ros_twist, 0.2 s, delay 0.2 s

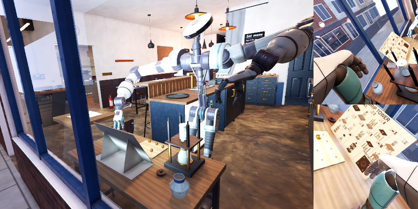R 528 -464 835, -4 -2 -100, 86 51 -5, 99, tips 21 -2 153, 34 117 155, 9 117 155. L 487 393 1156, 19 -17 -97, -74 63 -26, 68, tips 21 -14 153, 34 -102 155, 9 -102 154. Base. Camera 1310 658 1338, -73 -65 -22, -65 76 -6

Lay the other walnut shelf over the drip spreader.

right_twist: {linear: {x: 0.016, y: -0.125, z: -0.082}, angular: {x: 0.00, y: 0.01, z: -0.04}}
right_gripper: {position: 0.099}
right_thumb: {thumb_x: 0.000, thumb_y: 0.000, thumb_z: 0.000}
right_index: {index_x: 0.000, index_y: 0.000, index_z: 0.000}
right_middle: {middle_x: 0.000, middle_y: 0.000, middle_z: 0.000}
left_twist: {linear: {x: 0.000, y: 0.000, z: 0.000}, angular: {x: 0.00, y: 0.00, z: 0.00}}
left_gripper: {position: 0.068}
left_thumb: {thumb_x: 0.000, thumb_y: 0.000, thumb_z: 0.000}
left_index: {index_x: 0.000, index_y: 0.000, index_z: 0.000}
left_middle: {middle_x: 0.000, middle_y: 0.000, middle_z: 0.000}
cmd_vel: {linear: {x: 0.000, y: 0.000}, angular: {z: 0.00}}
